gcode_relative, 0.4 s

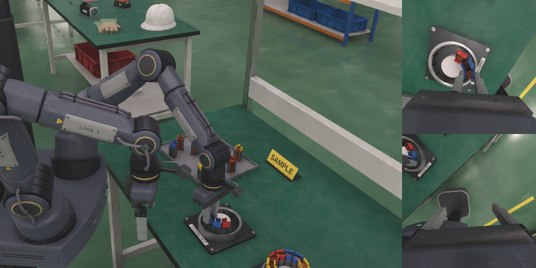R 361 -261 266, 0 0 -100, 0 -100 0, 110. L 513 -26 76, 0 1 -100, -66 -75 -1, 23. Base. Camera 501 -1064 980, -2 86 -51, 100 5 4

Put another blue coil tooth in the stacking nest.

T2 G91 G1 X0.1 Y-0.2 Z-4.1 A0.0 B0.0 C0.0 S0.0
